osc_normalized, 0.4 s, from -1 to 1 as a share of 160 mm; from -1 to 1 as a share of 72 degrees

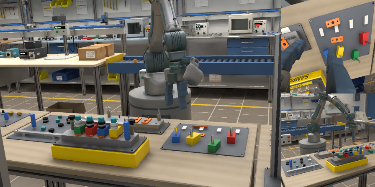R 523 165 116, 7 7 -100, 65 75 10, 66. Base. Camera 1765 273 496, -95 -20 -25, -19 98 -6

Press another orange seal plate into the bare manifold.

[0.101, 0.428, -0.256, -0.008, 0.004, 0.287, -0.46, 0.000, 0.000, 0.000]
